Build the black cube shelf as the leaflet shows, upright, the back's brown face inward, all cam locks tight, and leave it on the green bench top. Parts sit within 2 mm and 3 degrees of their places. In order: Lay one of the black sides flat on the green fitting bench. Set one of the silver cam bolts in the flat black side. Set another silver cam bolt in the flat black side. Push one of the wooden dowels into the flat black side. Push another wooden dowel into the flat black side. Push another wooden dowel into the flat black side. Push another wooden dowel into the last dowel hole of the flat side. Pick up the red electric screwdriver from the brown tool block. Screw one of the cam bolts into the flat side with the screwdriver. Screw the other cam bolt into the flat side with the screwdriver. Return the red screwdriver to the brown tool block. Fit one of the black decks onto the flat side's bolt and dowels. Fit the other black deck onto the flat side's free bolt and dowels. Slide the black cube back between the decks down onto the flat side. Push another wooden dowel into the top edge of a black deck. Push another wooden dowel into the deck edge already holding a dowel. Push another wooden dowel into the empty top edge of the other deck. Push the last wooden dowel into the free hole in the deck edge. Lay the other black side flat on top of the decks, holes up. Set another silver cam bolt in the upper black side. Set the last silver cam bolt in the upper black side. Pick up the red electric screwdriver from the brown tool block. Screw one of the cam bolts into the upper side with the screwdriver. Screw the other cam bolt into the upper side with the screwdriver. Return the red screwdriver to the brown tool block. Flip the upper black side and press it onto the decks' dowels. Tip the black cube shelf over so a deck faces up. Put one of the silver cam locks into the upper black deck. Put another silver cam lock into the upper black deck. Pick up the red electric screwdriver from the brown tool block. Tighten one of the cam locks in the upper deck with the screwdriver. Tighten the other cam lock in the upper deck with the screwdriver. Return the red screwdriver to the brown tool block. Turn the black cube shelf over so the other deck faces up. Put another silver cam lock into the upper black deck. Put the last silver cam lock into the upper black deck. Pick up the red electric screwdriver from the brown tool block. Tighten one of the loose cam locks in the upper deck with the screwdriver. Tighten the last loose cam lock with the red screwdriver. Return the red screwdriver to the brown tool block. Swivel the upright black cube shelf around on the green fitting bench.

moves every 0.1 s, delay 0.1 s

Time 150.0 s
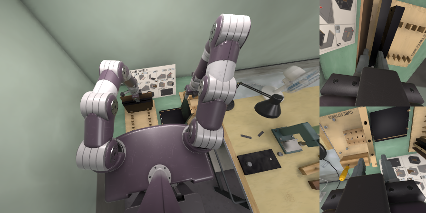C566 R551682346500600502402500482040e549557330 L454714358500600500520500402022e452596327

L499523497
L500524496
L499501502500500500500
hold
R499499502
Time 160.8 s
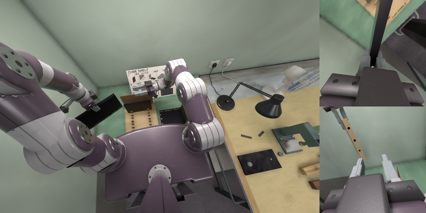C566 R453672346409499458458509590044e516611341 L414649309500600501565501424016e434535273

R474499464508475503500
R472500466505482503500
R477499474503491502500
R485499483501497500500
R493499492
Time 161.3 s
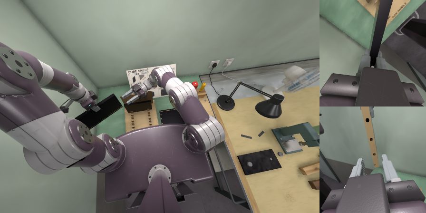C566 R441672331425500434434500575044e504615336 L414649309500600501565500424016e435536273

hold
hold
hold
hold
hold
R502498498 L502497498
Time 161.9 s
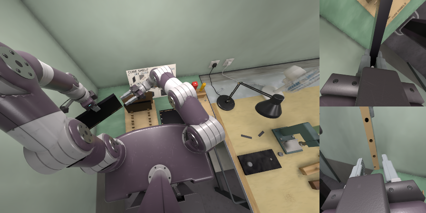C566 R440672331425501434434500575044e503615336 L414649309500600501565500424016e435536273

R503498499 L503497498
R503499499
L502498499
hold
hold
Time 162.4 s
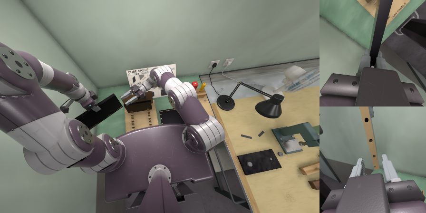C566 R440672331425501434434500575044e503614336 L414649309500600501565501424016e435535273

R497498496
R490498492
R482498486500501501500
R475498480
R471498476
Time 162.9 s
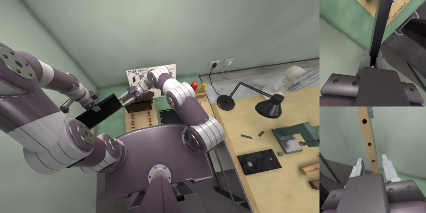C566 R432671326424500435435500576044e498614333 L414649309500600501565501424016e435535273

R471498474
R475499477
R481499482
R489499488
hold
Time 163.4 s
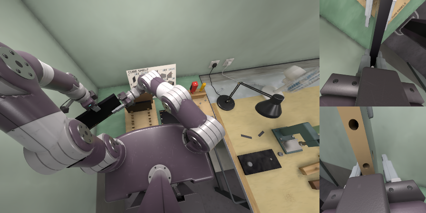C566 R421671316424500435435500576044e490613327 L414649309500600501565500424016e435535273

hold
hold
R501499499501500500460
R501499499501500500460
R501498499500500500460
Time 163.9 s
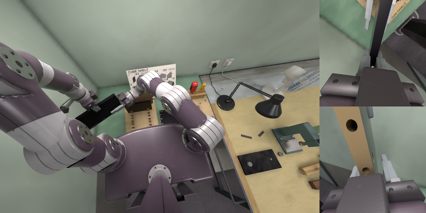C566 R420671315424501435435499576020e490613326 L414649309500600501565501424016e435535273

R501498499500500500480
L502498499
R502499499
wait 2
L501498499500500500514
L501499499
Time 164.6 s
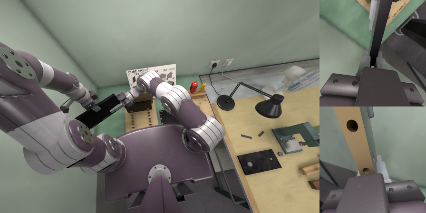C566 R420671315424501435435499576020e490613326 L414649309500600501565500424016e435535273

hold
hold
hold
L502497499
L502492499
R501500499 L502485498
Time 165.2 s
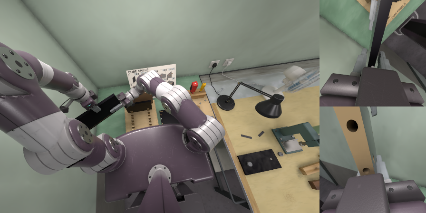C566 R420672315424502435435499576020e490612326 L414648309500600501565500424030e436535272

R501504499 L502478498
R502507499 L501478499
R502507499 L501483499
R501505499 L501490499
hold
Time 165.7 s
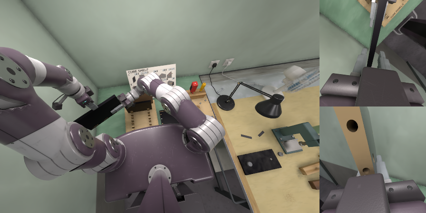C566 R420675315424501435435499576020e490617326 L414639309500600501565501424030e439532266

hold
hold
L502499499
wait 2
R502497499 L503499500
hold
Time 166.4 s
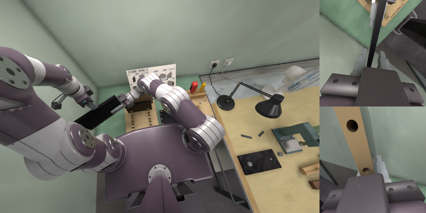C566 R420676315424502435435499576020e490616326 L414639309500600501565500424030e439532267

L502499499
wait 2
R504495501502505504500 L497495495500497500500
R507492503505512507500 L491490490500494500500
R511488505511520509500 L482482482500489501500
R515485506515525510500 L474476475500485501500
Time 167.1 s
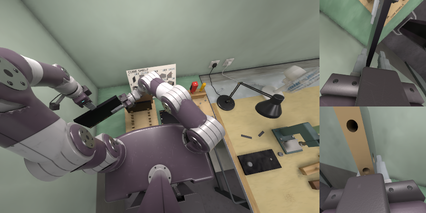C566 R422674316416500445445491583020e491610326 L411636307501600501570500428030e440531262

R518483507518527509500 L470473472500483500500e502492485
R519483508520527507500 L470473473499483500500e502493489
R520484509521527503500 L477480479499487501500e501495494
R523486510522527499500 L486488487499491501500
R526486510523525494500 L494493493
